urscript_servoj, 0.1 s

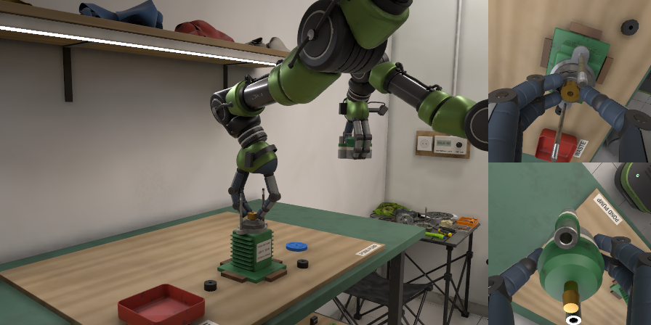R joints 13 18 102 -18 -83 -155, 592 -372 249, 0 0 -100, -75 66 0, 49, tips 0 -33 145, 12 33 146, -12 33 146. L joints -19 50 30 18 -111 31, 641 3 145, 8 2 -100, -98 -19 -8, 18, tips 0 19 144, 12 -16 145, -12 -16 146. Torso joints 760. Base. Camera 60 715 366, 64 -76 -12, -76 -65 0
servoj([0.2226, 0.3106, 1.7817, -0.3158, -1.4571, -2.7099]) # right
rq_move(156) # right
set_thumb([0.000, -0.033, 0.145]) # right
set_index([0.012, 0.033, 0.146]) # right
set_middle([-0.012, 0.033, 0.146]) # right
servoj([-0.3273, 0.8739, 0.5267, 0.3094, -1.9306, 0.5480]) # left
rq_move(218) # left
set_thumb([0.000, 0.019, 0.144]) # left
set_index([0.012, -0.016, 0.145]) # left
set_middle([-0.012, -0.016, 0.146]) # left
set_torso([0.760])
set_base([0.000, 0.000, 0.0000])

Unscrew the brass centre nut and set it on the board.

servoj([0.2220, 0.3114, 1.7843, -0.3160, -1.4604, -2.7105]) # right
rq_move(187) # right
set_thumb([0.000, -0.010, 0.140]) # right
set_index([0.012, 0.014, 0.141]) # right
set_middle([-0.012, 0.015, 0.142]) # right
servoj([-0.3807, 0.9517, 0.3721, -0.0909, -1.9415, -0.1506]) # left
rq_move(222) # left
set_thumb([0.000, 0.017, 0.144]) # left
set_middle([-0.012, -0.015, 0.145]) # left
set_base([0.000, 0.000, 0.0001])
